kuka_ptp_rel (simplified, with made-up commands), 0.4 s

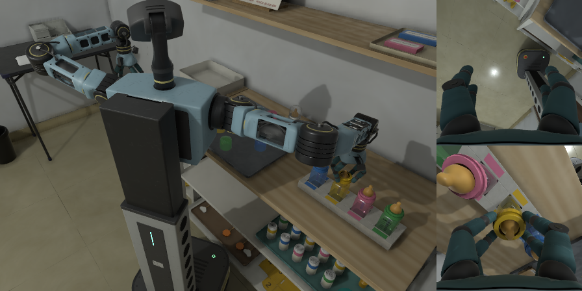R joints 70 126 -87 105 98 -74 -130, 202 -611 137, 0 0 -100, -31 95 1, 39, tips 18 -27 131, 19 28 131, -19 28 131, -19 -28 131. L joints 21 106 -2 128 -66 96 -54, 329 341 289, 0 0 -100, 0 -100 0, 112, tips 19 66 131, 19 -66 131, -19 -66 131, -19 66 131. Torso joints 721. Base. Camera -681 -446 893, 73 27 -62, 34 -94 0

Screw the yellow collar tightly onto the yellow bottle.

R: PTP_REL {A1 -0.10, A2 -0.36, A3 -1.10, A4 -0.22, A5 -0.23, A6 1.16, A7 -0.02}
R: GRIP(23.8)
L: PTP_REL {A1 -0.21, A2 0.02, A3 0.20, A4 -0.01, A5 0.02, A6 -0.02, A7 0.04}
